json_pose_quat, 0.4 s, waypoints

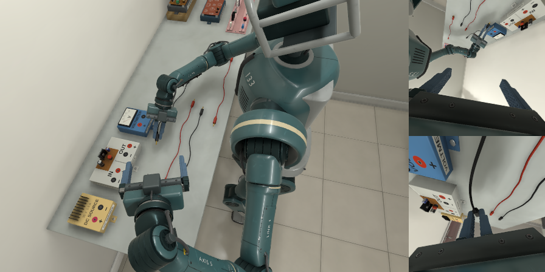R 445 112 90, 11 66 -75, -89 -26 -37, 12. L 291 343 396, 39 -82 -41, 92 39 8, 110. Base. Camera 97 526 909, 17 -48 -86, -97 -26 -5
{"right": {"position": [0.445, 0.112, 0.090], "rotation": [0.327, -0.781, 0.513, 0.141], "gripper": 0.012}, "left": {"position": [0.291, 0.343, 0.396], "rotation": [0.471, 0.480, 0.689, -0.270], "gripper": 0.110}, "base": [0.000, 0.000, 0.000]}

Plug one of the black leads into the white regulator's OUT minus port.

{"right": {"position": [0.469, 0.136, 0.108], "rotation": [0.341, -0.872, 0.352, 0.001], "gripper": 0.000}}
